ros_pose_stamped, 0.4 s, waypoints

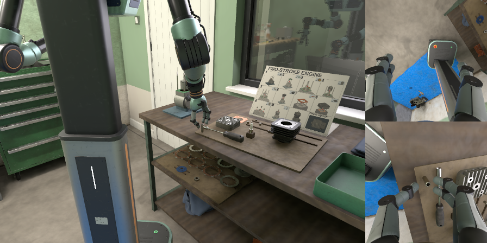R 282 -358 62, 15 -15 -98, 72 -66 21, 28, tips 0 -23 145, 12 22 147, -12 22 147. L 276 258 234, 0 -1 -100, 0 -100 1, 126, tips 0 75 145, 12 -74 147, -12 -74 147. Base. Camera -808 -372 540, 91 9 -40, 9 -100 -2
right_pose: {position: {x: 0.2818, y: -0.3579, z: 0.0621}, orientation: {x: 0.911, y: 0.398, z: 0.041, w: 0.099}}
right_gripper: {position: 0.0282}
right_thumb: {thumb_x: 0.0000, thumb_y: -0.0234, thumb_z: 0.1454}
right_index: {index_x: 0.0115, index_y: 0.0220, index_z: 0.1466}
right_middle: {middle_x: -0.0115, middle_y: 0.0218, middle_z: 0.1467}
left_pose: {position: {x: 0.2764, y: 0.2580, z: 0.2345}, orientation: {x: 1.000, y: 0.001, z: 0.000, w: 0.003}}
left_gripper: {position: 0.1261}
left_thumb: {thumb_x: 0.0000, thumb_y: 0.0751, thumb_z: 0.1455}
left_index: {index_x: 0.0115, index_y: -0.0741, index_z: 0.1465}
left_middle: {middle_x: -0.0115, middle_y: -0.0741, middle_z: 0.1465}
base: {forward: 0.0000, left: 0.0000, turn_left: 0.000}

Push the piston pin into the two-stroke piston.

right_pose: {position: {x: 0.2816, y: -0.3585, z: 0.0520}, orientation: {x: 0.911, y: 0.398, z: 0.042, w: 0.099}}
right_gripper: {position: 0.0279}
right_thumb: {thumb_x: 0.0000, thumb_y: -0.0233, thumb_z: 0.1460}
right_index: {index_x: 0.0115, index_y: 0.0217, index_z: 0.1468}
right_middle: {middle_x: -0.0115, middle_y: 0.0224, middle_z: 0.1466}
left_pose: {position: {x: 0.2762, y: 0.2577, z: 0.2347}, orientation: {x: 1.000, y: 0.001, z: 0.001, w: 0.003}}
base: {forward: -0.0001, left: -0.0001, turn_left: 0.000}
